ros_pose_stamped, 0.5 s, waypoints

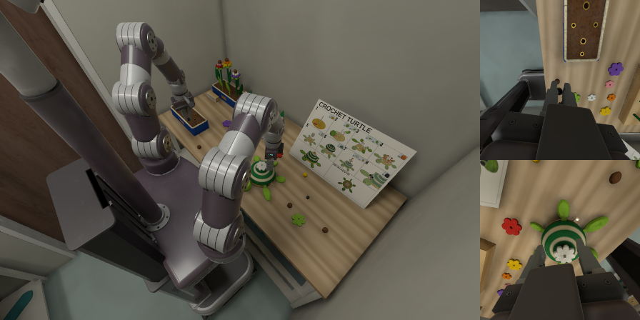R 439 -11 114, 1 0 -100, -75 -66 -1, 62. L 296 429 177, 2 6 -100, 98 -21 1, 13. Base. Camera -7 -387 876, 36 49 -79, 77 -64 -4
right_pose: {position: {x: 0.4385, y: -0.0109, z: 0.1140}, orientation: {x: -0.911, y: 0.413, z: -0.002, w: 0.002}}
right_gripper: {position: 0.0624}
left_pose: {position: {x: 0.2957, y: 0.4291, z: 0.1765}, orientation: {x: -0.777, y: -0.629, z: -0.025, w: 0.016}}
left_gripper: {position: 0.0128}
base: {forward: 0.0000, left: 0.0000, turn_left: 0.000}

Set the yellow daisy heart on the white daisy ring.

right_pose: {position: {x: 0.5668, y: -0.1270, z: 0.0636}, orientation: {x: -0.794, y: 0.608, z: -0.001, w: 0.005}}
right_gripper: {position: 0.0334}
left_pose: {position: {x: 0.2963, y: 0.4288, z: 0.1765}, orientation: {x: -0.777, y: -0.629, z: -0.025, w: 0.017}}
left_gripper: {position: 0.0000}
